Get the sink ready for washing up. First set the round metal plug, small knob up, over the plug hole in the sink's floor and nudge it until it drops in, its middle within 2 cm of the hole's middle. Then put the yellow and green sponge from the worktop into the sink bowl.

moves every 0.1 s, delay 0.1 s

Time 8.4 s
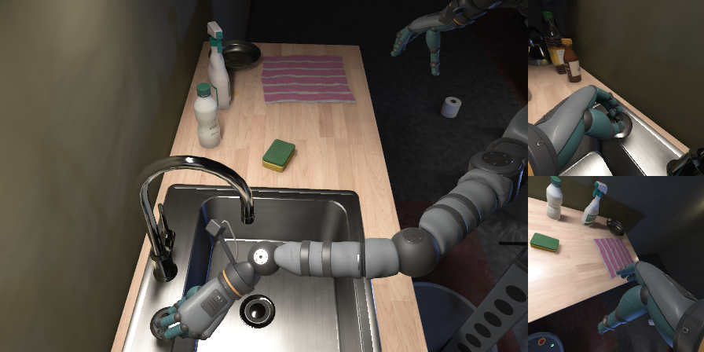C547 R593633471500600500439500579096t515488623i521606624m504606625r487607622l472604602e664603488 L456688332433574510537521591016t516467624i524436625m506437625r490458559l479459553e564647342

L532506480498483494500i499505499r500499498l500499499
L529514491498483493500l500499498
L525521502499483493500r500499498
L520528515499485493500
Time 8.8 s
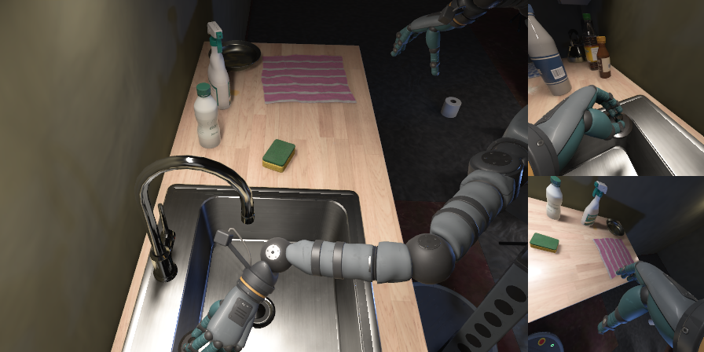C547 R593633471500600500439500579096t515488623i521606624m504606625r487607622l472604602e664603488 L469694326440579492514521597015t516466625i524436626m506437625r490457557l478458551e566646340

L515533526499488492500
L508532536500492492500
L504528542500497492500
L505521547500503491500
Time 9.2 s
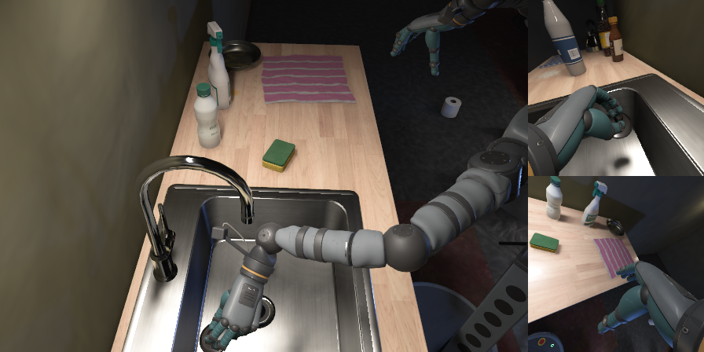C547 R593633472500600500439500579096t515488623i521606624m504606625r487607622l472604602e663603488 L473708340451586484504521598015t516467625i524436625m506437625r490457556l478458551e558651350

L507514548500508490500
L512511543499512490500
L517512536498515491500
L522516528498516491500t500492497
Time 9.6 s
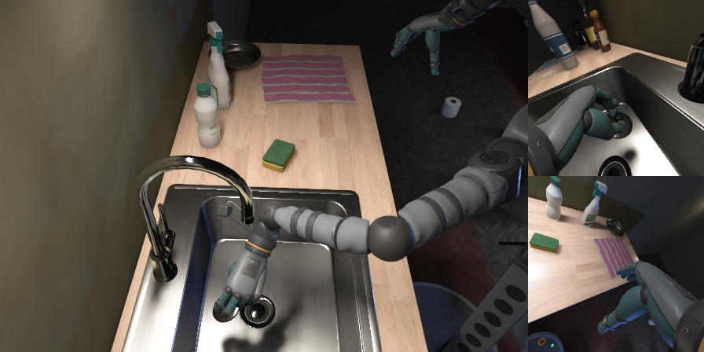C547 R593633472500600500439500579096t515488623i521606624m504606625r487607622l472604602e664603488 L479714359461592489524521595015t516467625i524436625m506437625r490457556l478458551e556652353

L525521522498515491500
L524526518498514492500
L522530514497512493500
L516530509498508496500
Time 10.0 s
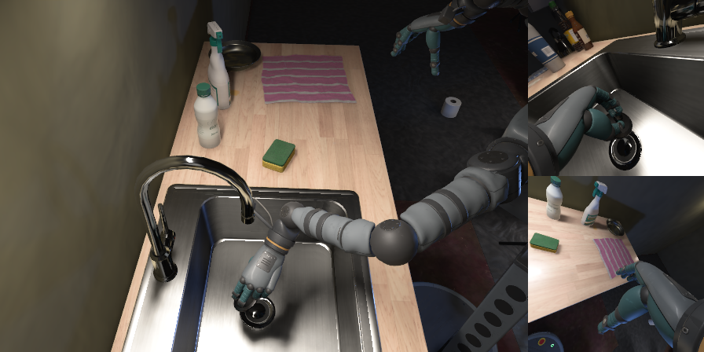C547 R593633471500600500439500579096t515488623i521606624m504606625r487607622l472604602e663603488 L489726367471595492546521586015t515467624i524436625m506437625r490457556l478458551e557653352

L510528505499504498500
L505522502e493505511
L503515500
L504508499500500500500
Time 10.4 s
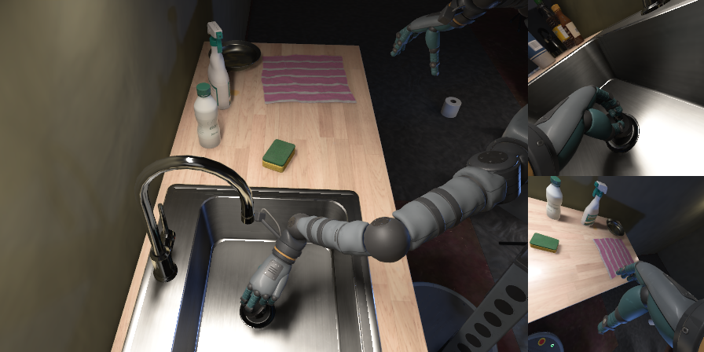C547 R593633472500600500439500579096t515488623i521606624m504606625r487607622l472604602e663603488 L492736369472596492549521585015t515467624i524436625m506437625r490457556l478458551e555655356

L508506497
L508504496
L507505497
L506506498
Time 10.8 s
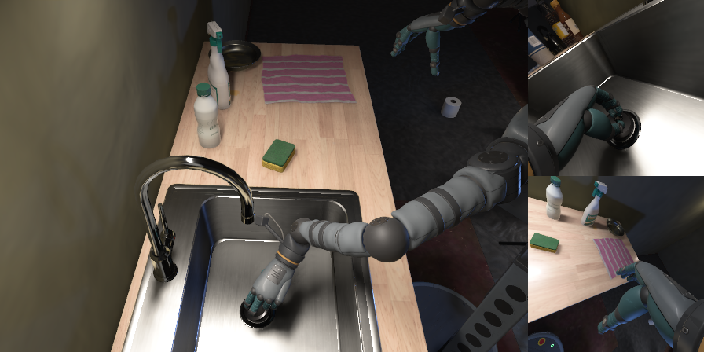C547 R593633471500600500439500579096t515488623i521606624m504606625r487607622l472604602e663603488 L494739367473596492549521584015t515466624i524436625m506437626r490457556l478458551e555655355

L505505498t500494498i499503499
L504504498t500495499r500500501l501500501
L504503499
Li500502500r500501502l501501502
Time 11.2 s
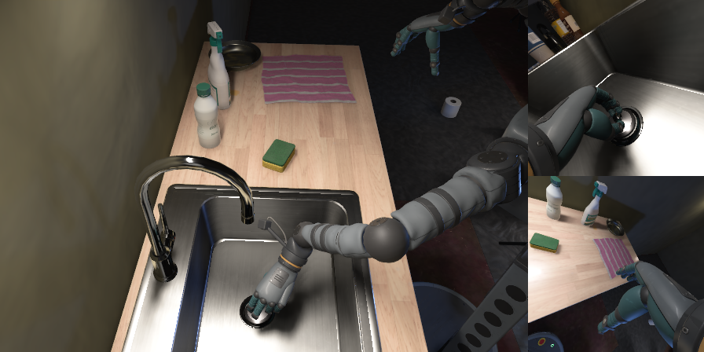C547 R593633472500600500439500579096t515488623i521606624m504606625r487607622l472604602e663603488 L496741367473596492549521584015t515466624i523437625m506437626r490457557l479458552e555656355

L502500500l500501501
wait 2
Lt500498500i500501500m500502499
L501499499t500501500i499500500m500501500
Li500499500m500499500
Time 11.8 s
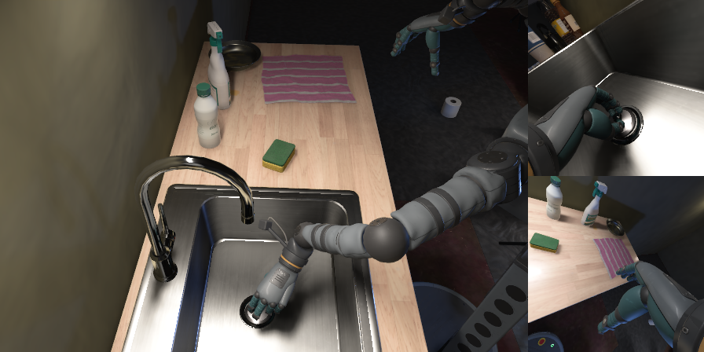C547 R593633472500600500439500579096t515488623i521606624m504606625r487607622l472604602e663603488 L496741367473596492549521584015t516466624i524436626m506436626r490458558l478459553e555656355

L501498500t500502500i500498500m500498500
Lt500502500i500497500m500497500
L501496500t500503500i500497500m500497500
L501488501500501500500t500510500i500492500m500493500r500500502l500500502
L502478503500502500500t499515500i500487500m500488499r500500504
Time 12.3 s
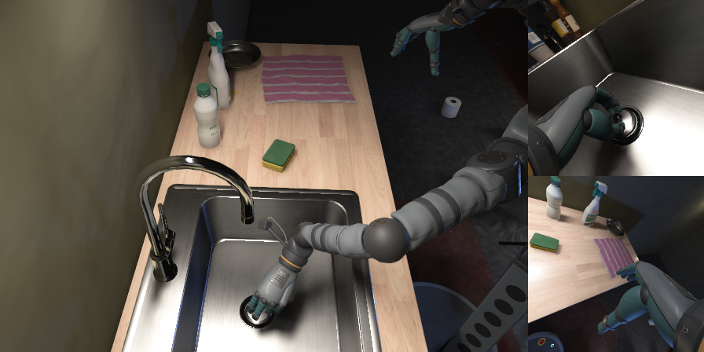C547 R593633471500600500439500579096t515488623i521606624m504606625r487607622l472604602e663603488 L496740367473596492549521584022t516470624i523433626m506433626r490458558l478459553e556655354

L503468510501505499500t499518500i500484500m500484499l501503503
L504461517501510498500t500519500i500483500m500483500r500500503l501502503
L505459525501514497500t500519500i500483500m500483500l501501503
L505461530500517496500t500518500i500483500m501483500r500500502l500500502
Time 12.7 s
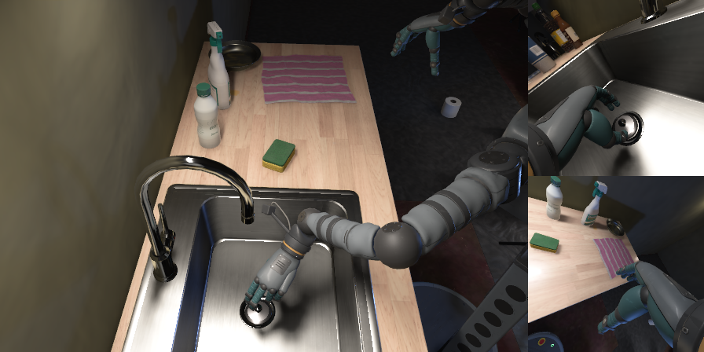C547 R593633471500600500439500579096t515488623i521606624m504606625r487607622l472604602e663603488 L497723374475597497561519577069t515494625i524410626m506411626r490458563l479461557e560650347

L505465533500518496500t500517499i500487500m501484500r500500502l500500502
L506468533500518497500i500494500
L506470534500518497500i500496499r500501501
L506472534500518497500l500499501
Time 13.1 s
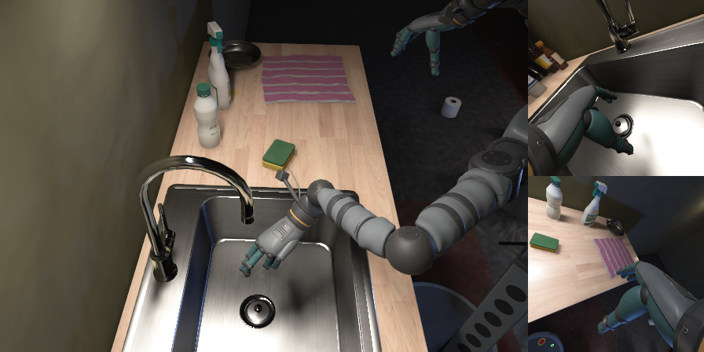C547 R593633472500600500439500579096t515488623i521606624m504606625r487607622l472604602e663603488 L500710387479598502579516559096t515510624i524398626m507396626r490458565l479462559e562648345

L506473535500518497500r500501501
L506475536500518497500
L506476537499518497500
L506478538499518497500
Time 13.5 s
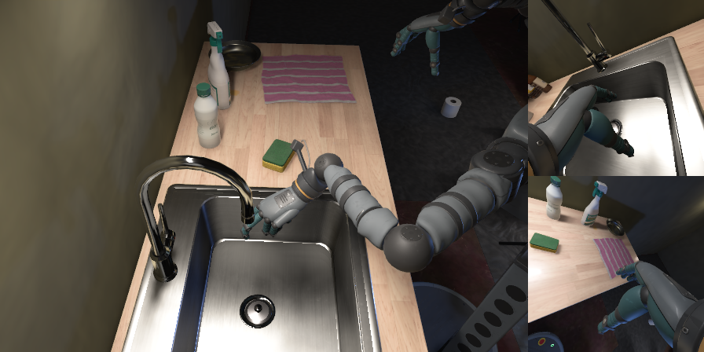C547 R593633472500600500439500579096t515488623i521606624m504606625r487607622l472604602e663603488 L502699403485599506593512535096t515511623i524395625m507395626r490459566l479461560e560648348

L506480538499518497500
L506481539499518497500
L506483541499518498500
L506486542498518498500
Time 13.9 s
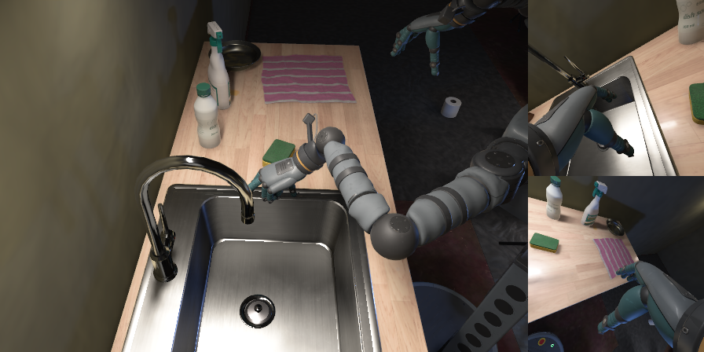C547 R593633472500600500439500579096t515488623i521606624m504606625r487607622l472604602e663603488 L505690421492599507599508508096t515511623i524395625m507395626r490459566l479461560e555649356

Re498501500 L507488543498518498500e487497528
L507489544498518498500e488495529
L507491544498517498500
L507494545498517498500
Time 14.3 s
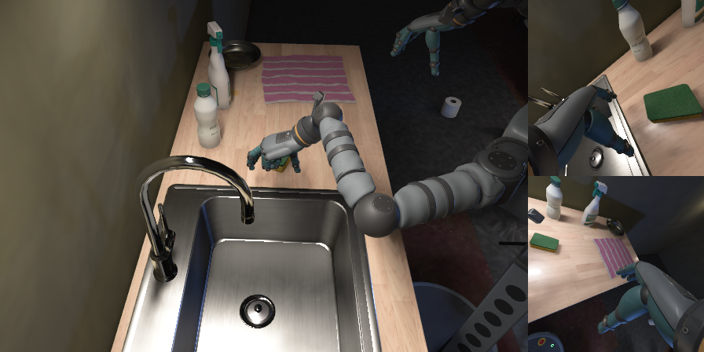C547 R593633472500600500439500579096t515488623i521606624m504606625r487607622l472604602e663603488 L508686440497600504598504480096t515511623i524395625m507395626r490459566l479461560e549647369

L506497543497517498500
L506501538497515499500
L505507526499510500500
R502499499 L503511514499505500500
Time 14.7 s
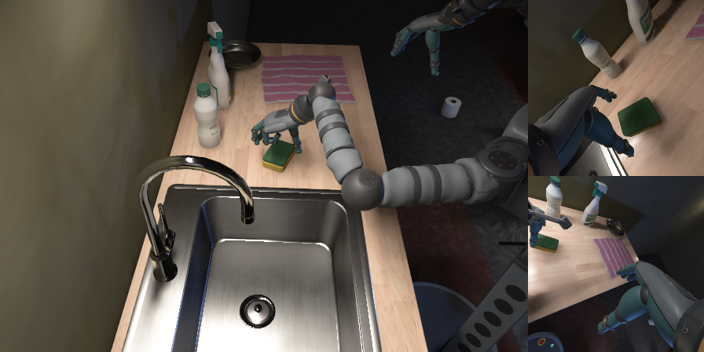C547 R593633472500600500439500579096t515488623i521606624m504606625r487607622l472604602e663603488 L511685458500600500591500458096t515511623i524395625m507395626r490459566l479461560e547648381

L502507505500502500500
hold
hold
hold
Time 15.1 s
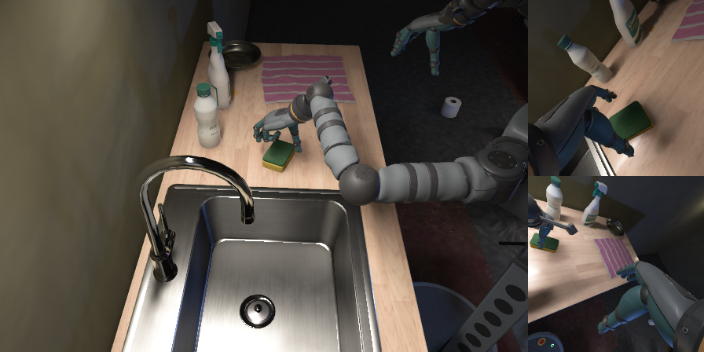C547 R593633471500600500439500579096t515488623i521606624m504606625r487607622l472604602e663603488 L511688460500600500589500455096t515511623i524395625m507395626r490459566l479461560e547648382

hold
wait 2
L503499499
hold
hold
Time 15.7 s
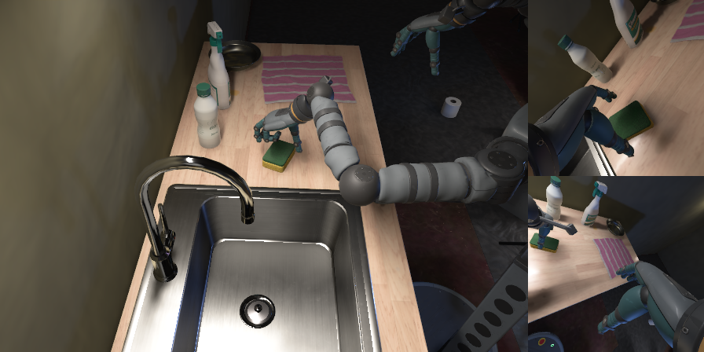C547 R593633471500600500439500579096t515488623i521606624m504606625r487607622l472604602e663603488 L511688460500600500589500455096t515511623i524395625m507395626r490459566l479461560e547648382

hold
L502506500t500492501i500505501m500505500
L502514500t500486501i500511501m500510500
L501520499t500486500i500512500m500511499
L501522499t500489500i500510500m500511500
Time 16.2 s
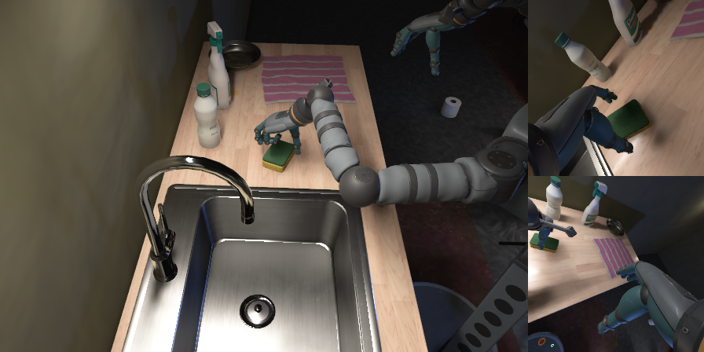C547 R593633472500600500439500579096t515488623i521606624m504606625r487607622l472604602e663603488 L511692460500600500589500455083t515501625i524404626m507402626r490459566l479461560e547650382

L502518500t500489500i500510500m500512500
L502512500t500493500i500512500m500512500
L502506500t500494500m500506500
Lt500496500i500504500m500505500
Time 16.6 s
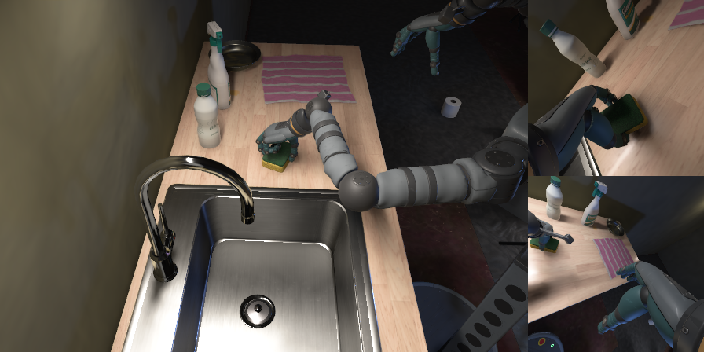C547 R593633471500600500439500579096t515488623i521606624m504606625r487607622l472604602e663603488 L511699460500600500589500455059t515490624i524416626m507416625r490459566l479461560e547652382

Lt500498500i500501500m500501500
Lt500494500i500502500m500503500r500500499l500500499
Lt501489499i500505499m499505499r500500497l501500497
Lt501488499i500506499m499506499
Lt501489499i499507500m500507499r500500497
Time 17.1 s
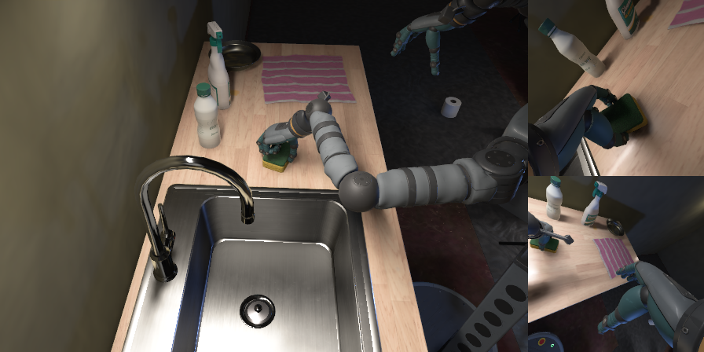C547 R593633471500600500439500579096t515488623i521606624m504606625r487607622l472604602e663603488 L511700460500600500589500455052t515486624i524419625m506418625r490459564l479461558e547652382

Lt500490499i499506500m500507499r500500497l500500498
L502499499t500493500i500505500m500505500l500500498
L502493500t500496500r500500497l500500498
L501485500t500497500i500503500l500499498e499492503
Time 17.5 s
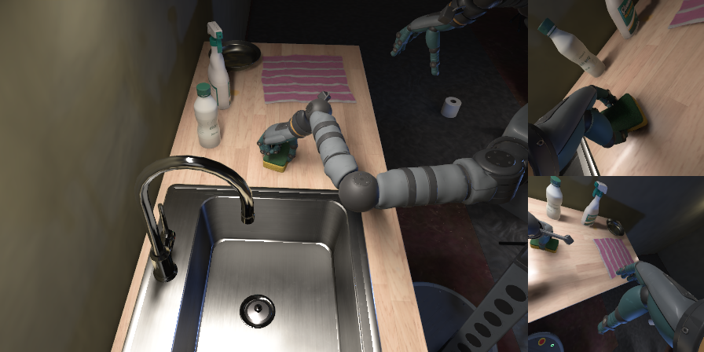C547 R593633471500600500439500579096t515488623i521606624m504606625r487607622l472604602e663603488 L511699460500600500589500455047t515483624i523422625m506421625r491460561l479461555e547652381

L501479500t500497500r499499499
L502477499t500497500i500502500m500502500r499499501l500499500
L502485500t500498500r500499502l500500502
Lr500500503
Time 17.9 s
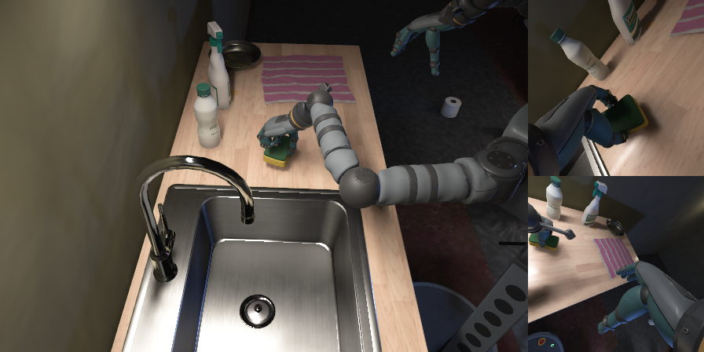C547 R593633471500600500439500579096t515488623i521606624m504606625r487607622l472604602e663603488 L511691460500600500589500455049t515485625i524422625m506421626r490459560l478459554e547649382

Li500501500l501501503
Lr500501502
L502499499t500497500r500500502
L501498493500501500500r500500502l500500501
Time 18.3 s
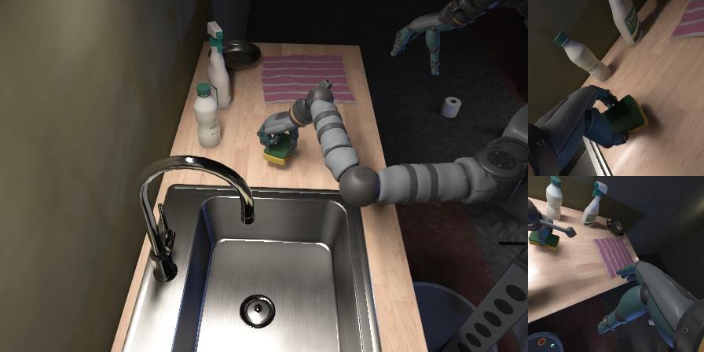C547 R593633472500600500439500579096t515488623i521606624m504606625r487607622l472604602e663603488 L511691460500600500589500455051t515487625i524421626m506421626r490459563l479460557e547649382

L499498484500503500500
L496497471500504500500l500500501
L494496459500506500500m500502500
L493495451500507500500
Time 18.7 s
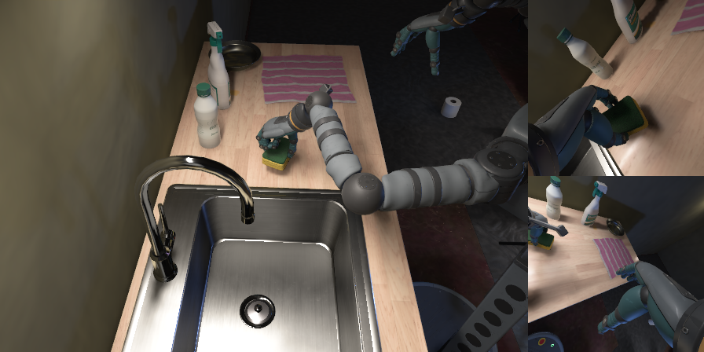C547 R593633472500600500439500579096t515488623i521606624m504606625r487607622l472604602e663603488 L509690450500600500587500451052t515488625i524421626m506421626r490459564l479460558e549649370

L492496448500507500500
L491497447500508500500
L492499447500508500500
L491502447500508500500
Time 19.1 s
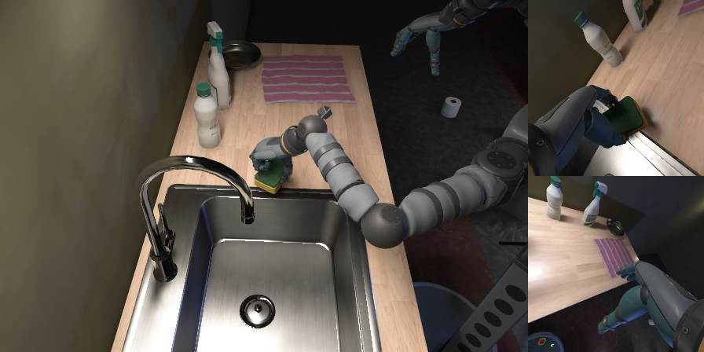C547 R593633471500600500439500579096t515488623i521606624m504606625r487607622l472604602e663603488 L505689427500600500581500441052t515488625i524421626m506420626r490459564l479460558e557648351

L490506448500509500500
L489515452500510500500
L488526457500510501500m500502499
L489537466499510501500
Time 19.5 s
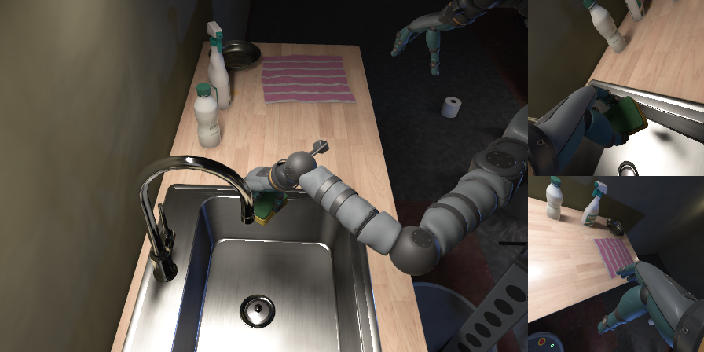C547 R593633471500600500439500579096t515488623i521606624m504606625r487607622l472604602e663603488 L499694405500600501572500430052t514488625i524421626m506420626r490459564l479460558e564647342

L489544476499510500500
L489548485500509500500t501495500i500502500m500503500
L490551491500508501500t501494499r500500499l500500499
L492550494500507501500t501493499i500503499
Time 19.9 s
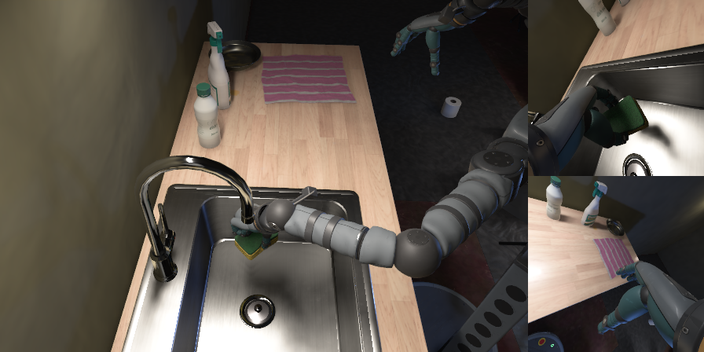C547 R593633472500600500439500579096t515488623i521606624m504606625r487607622l472604602e663603488 L493715396501600500562500421052t515487625i524421626m507420626r490459564l479460558e561649346

L493548496500506501500t500494499r500500498l500500498
L495542497500504501500i500502500
L498534499500502501500t500496500l501500500
L500525500500501501500t500497500r500500501
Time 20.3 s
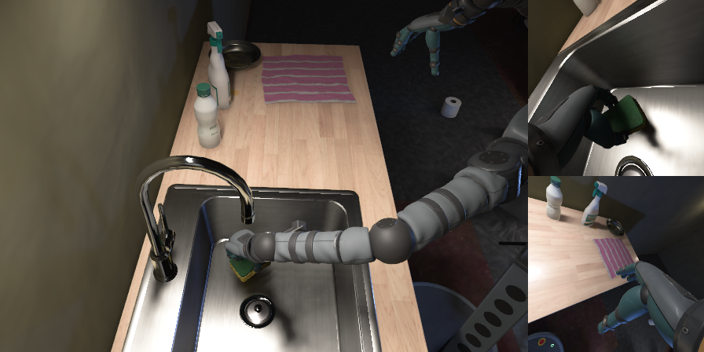C547 R593633472500600500439500579096t515488623i521606624m504606625r487607622l472604602e663603488 L489735394500600500555500417050t515486624i524421625m507421626r490459562l478460556e555655356

L502517500
L502509500m500502499l500500501
Lr500500501
hold
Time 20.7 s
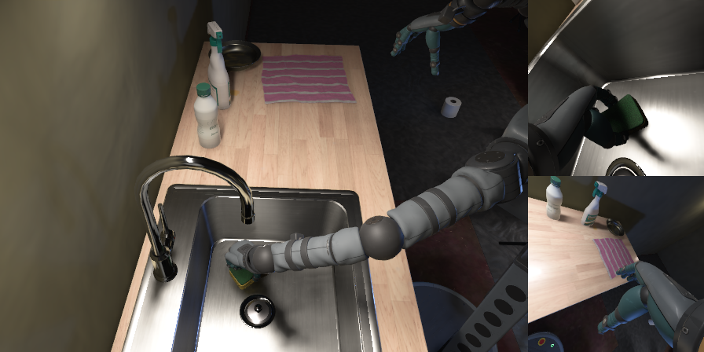C547 R593633471500600500439500579096t515488623i521606624m504606625r487607622l472604602e663603488 L489742394500600500555501417051t515487625i524421626m507421626r490459563l479460558e554658358

L502500501
Lr500500501l500500501
Lt500499500i500499500m500499500
L502499500t500507501i500491501m500491501r500500501
L502498500t500515500i500482500m500483500r500500501l500500501
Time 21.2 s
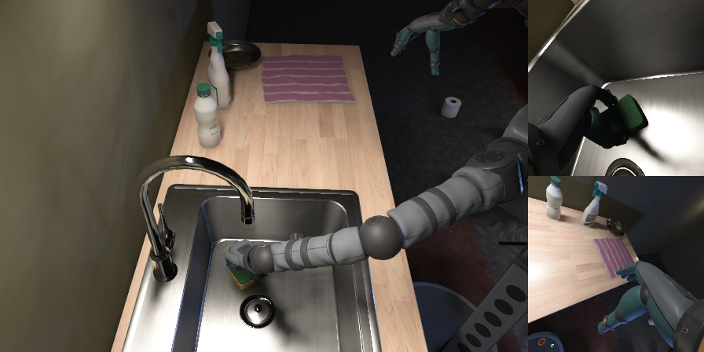C547 R593633471500600500439500579096t515488623i521606624m504606625r487607622l472604602e663603488 L489742394500600500555500416054t515489625i524420626m507419625r490459565l478461559e554658358

Lt500515500i500483500m499483500
L501494500t500511499i500489499
L502487500
L503477500
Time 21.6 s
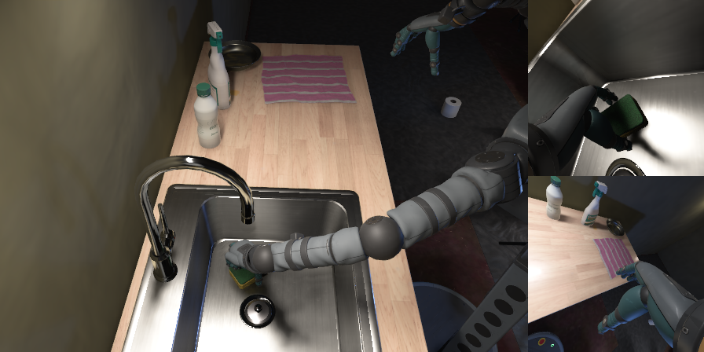C547 R593633472500600500439500579096t515488623i521606624m504606625r487607622l472604602e663603488 L489741394500600500555500416088t515505625i524402626m506401626r490459566l478461559e555657357

L504467500
L507459502
L511455503
L516454504
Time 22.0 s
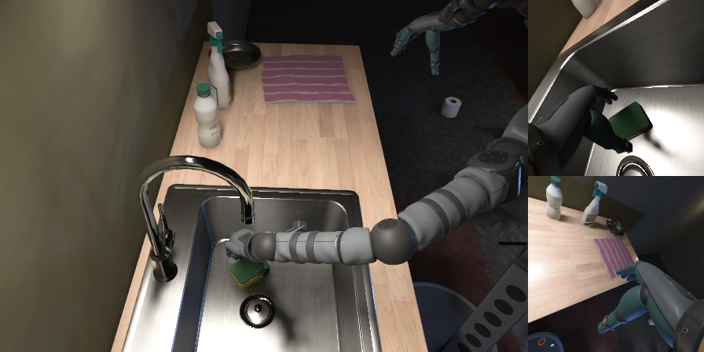C547 R593633471500600500439500579096t515488623i521606624m504606625r487607622l472604602e663603488 L491726395499600500555501416090t515505624i524401625m506401626r490459566l478461559e559650348

L519454504499499499500
L519455504
L518455504
L516456504
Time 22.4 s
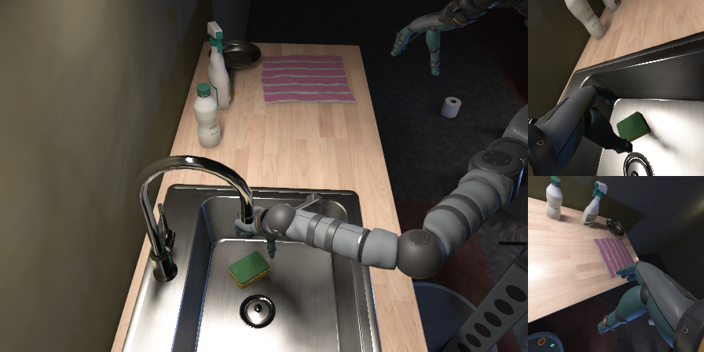C547 R593633471500600500439500579096t515488623i521606624m504606625r487607622l472604602e663603488 L498706396500600499556500417090t515505624i524401625m506401626r490459566l478461559e566646340

L514459503500501500500
L511467502
L508476501
L505486501
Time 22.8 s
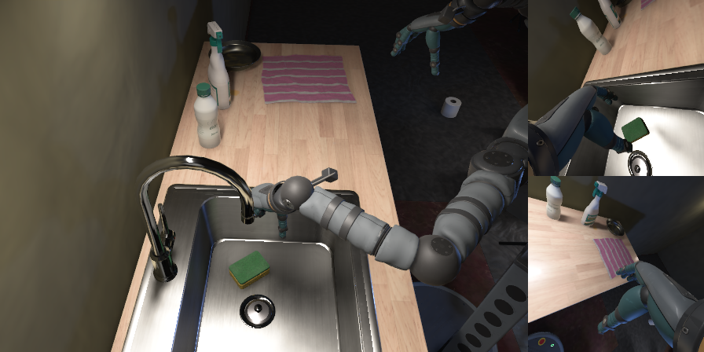C547 R593633471500600500439500579096t515488623i521606624m504606625r487607622l472604602e663603488 L503689397499600499555500417090t515505624i524401625m506401626r490459566l478461559e569645337

L503495501
hold
hold
hold
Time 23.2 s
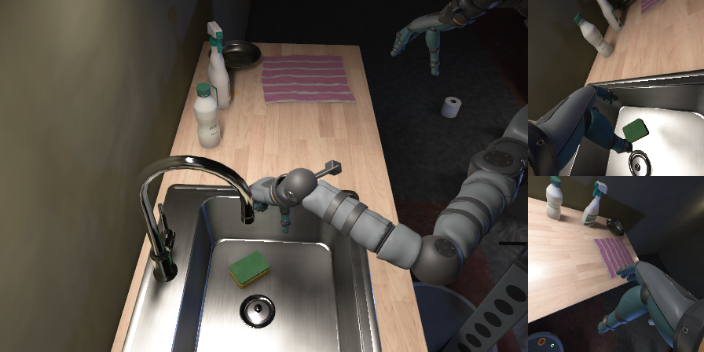C547 R593633471500600500439500579096t515488623i521606624m504606625r487607622l472604602e663603488 L504687397500600499555500417090t515505624i524401625m506401626r490459566l478461559e569645337

hold
hold
hold
hold
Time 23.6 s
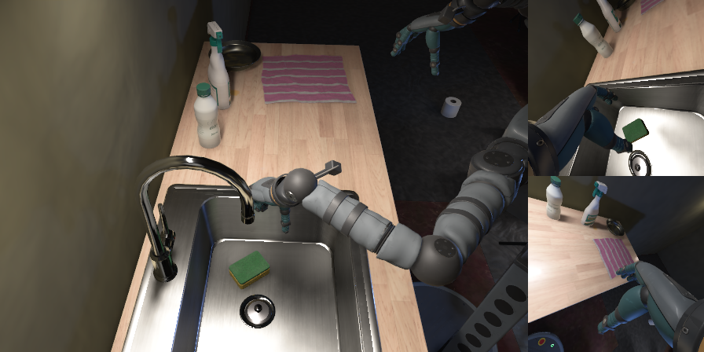C547 R593633471500600500439500579096t515488623i521606624m504606625r487607622l472604602e663603488 L504687397500600499555500417090t515505624i524401625m506401626r490459566l478461559e569645337

hold
